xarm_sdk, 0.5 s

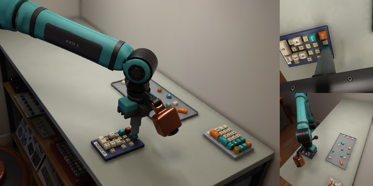R 554 -479 51, 0 0 -100, 99 10 0, 0. Camera 138 -1164 658, 45 73 -51, 87 -48 8
arm.set_servo_cartesian([554.5, -479.0, 50.8, 179.8, 0.1, 95.8])
arm.set_gripper_position(0)

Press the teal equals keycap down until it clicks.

arm.set_servo_cartesian([554.4, -478.0, 27.2, 179.8, 0.1, 95.8])
